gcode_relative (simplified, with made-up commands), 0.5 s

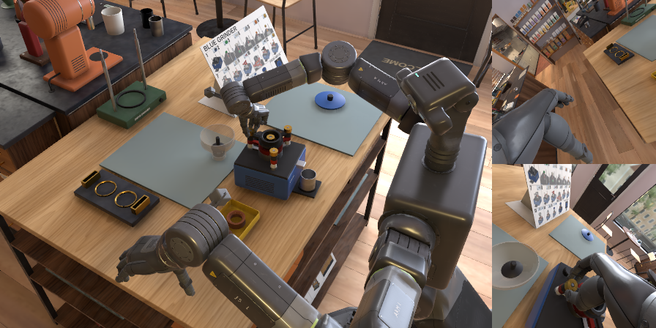R 561 -210 184, 1 0 -100, -8 -100 0, 16, tips 15 31 124, 24 61 125, 6 61 125, -10 43 56, -22 42 51. L 398 488 408, 0 0 -100, -100 0 0, 96, tips 15 12 123, 21 -106 124, 4 -106 125, -13 -107 122, -28 -104 102. Base. Camera 27 858 1142, 34 -65 -68, -90 -44 -2

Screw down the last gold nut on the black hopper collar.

T1 G91 G1 X1.0 Y-0.2 Z0.1 A-0.2 B-0.2 C-31.7 S1.8
T1 M100 (thumb) 1.3 0.1 0.0
T1 M100 (middle) -0.2 -1.4 -0.8
T2 G91 G1 X1.1 Y-0.3 Z-0.3
